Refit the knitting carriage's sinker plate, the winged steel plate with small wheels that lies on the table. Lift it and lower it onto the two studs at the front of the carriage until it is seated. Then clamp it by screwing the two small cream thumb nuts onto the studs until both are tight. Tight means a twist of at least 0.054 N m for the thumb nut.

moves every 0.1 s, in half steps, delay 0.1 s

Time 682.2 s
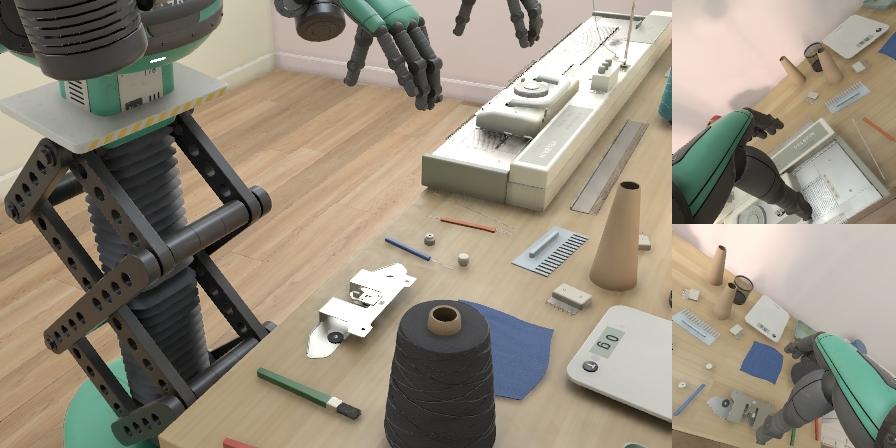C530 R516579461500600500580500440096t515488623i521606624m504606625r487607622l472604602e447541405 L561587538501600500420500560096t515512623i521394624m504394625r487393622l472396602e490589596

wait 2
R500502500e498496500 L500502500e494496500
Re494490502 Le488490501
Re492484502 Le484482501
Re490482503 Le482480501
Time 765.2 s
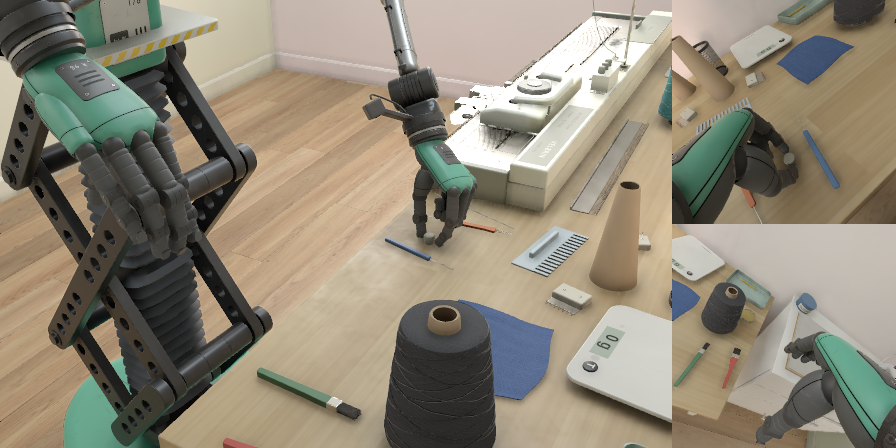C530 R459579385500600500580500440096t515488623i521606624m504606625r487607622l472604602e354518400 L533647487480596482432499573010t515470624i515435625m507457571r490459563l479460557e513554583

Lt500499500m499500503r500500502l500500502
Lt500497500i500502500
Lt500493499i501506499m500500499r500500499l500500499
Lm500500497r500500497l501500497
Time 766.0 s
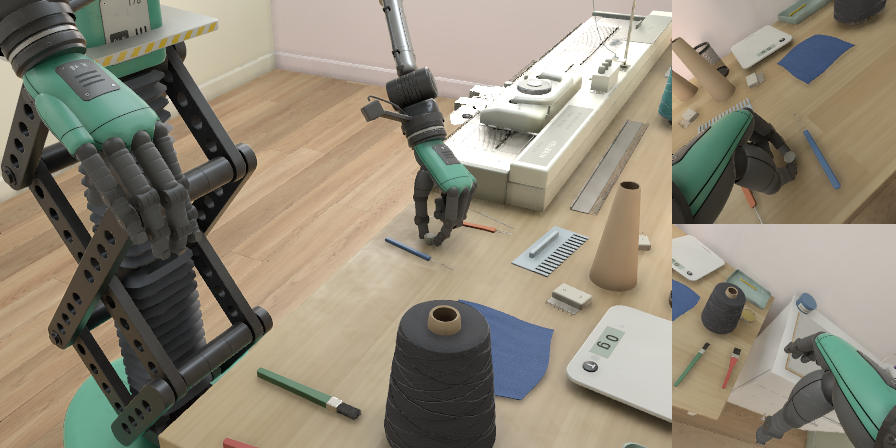C530 R459579385500600500580500440096t515488623i521606624m504606625r487607622l472604602e354518400 L533647487481597482432500573003t515466624i516439625m506457570r490459562l479461557e512555583

Lm500500497r500499498l500499498
Lt501495499r499499498l500499498
Li501504499m500499498
Li501505499r500499498l500499499
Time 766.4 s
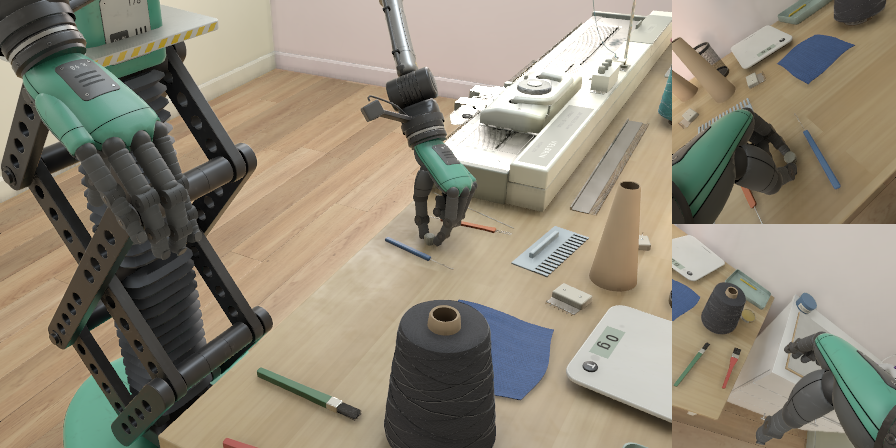C530 R459579385500600500580500440096t515488623i521606624m504606625r487607622l472604602e354518400 L533647487481597482432500573003t515466624i516439625m506457567r490459559l479460554e512555583

Lt500495499m500499499r500499499
Lm500500499l500500499
L500492500
L500480500t500494498i500506498
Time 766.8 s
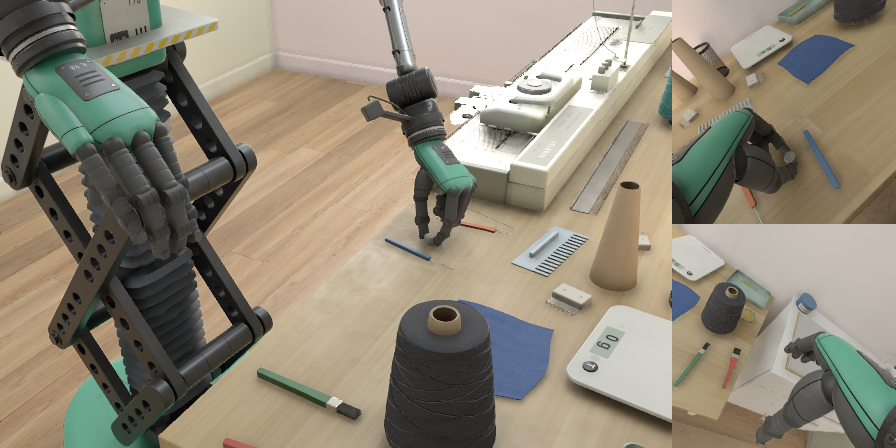C530 R459579385500600500580500440096t515488623i521606624m504606625r487607622l472604602e354518400 L533647487481597482432500573003t515465624i516439625m506456565r490458558l478459553e512555583

L500466504
L502458508
L503458512
L503466512
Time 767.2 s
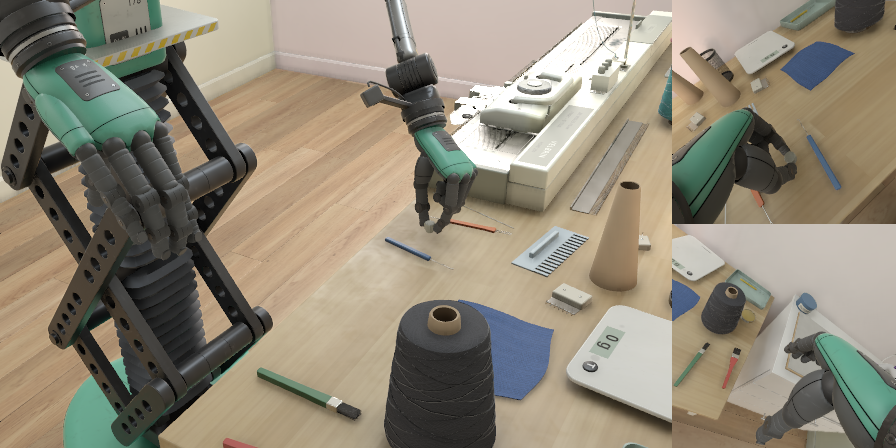C530 R459579385500600500580500440096t515488623i521606624m504606625r487607622l472604602e354518400 L534641488481597482432500573003t515465624i516440625m506456565r490458558l478459552e513551586

L500480508
L500492504
hold
hold
